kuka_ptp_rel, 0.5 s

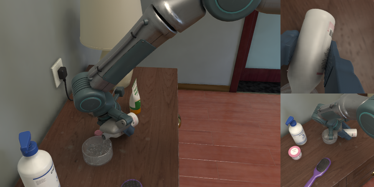R joints -27 76 59 -25 69 -34, 626 190 843, -13 -50 -85, -96 27 -1, 45. Torso joints 305. Camera 309 705 1391, 39 -73 -56, -89 -46 -2

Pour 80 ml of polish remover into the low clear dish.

PTP_REL {A1 -0.59, A2 1.54, A3 -3.04, A4 -1.14, A5 3.99, A6 0.30}
GRIP(43.0)
